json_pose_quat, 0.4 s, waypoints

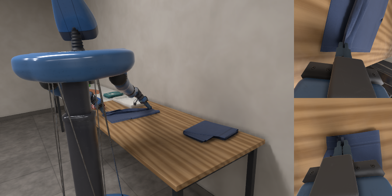R 735 -436 34, 9 -58 -81, -86 -46 23, 7. L 650 -7 33, -24 -60 -76, -74 -40 54, 3. Base. Camera -1240 -339 628, 97 -4 -24, -5 -100 -5
{"right": {"position": [0.735, -0.436, 0.034], "rotation": [0.245, 0.832, -0.460, 0.191], "gripper": 0.007}, "left": {"position": [0.650, -0.007, 0.033], "rotation": [0.342, 0.834, -0.430, 0.035], "gripper": 0.003}, "base": [0.000, 0.000, 0.000]}

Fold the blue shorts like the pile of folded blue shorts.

{"right": {"position": [0.743, -0.433, 0.030], "rotation": [0.215, 0.829, -0.471, 0.210], "gripper": 0.032}, "left": {"position": [0.656, -0.003, 0.028], "rotation": [0.252, 0.844, -0.464, 0.097], "gripper": 0.031}}
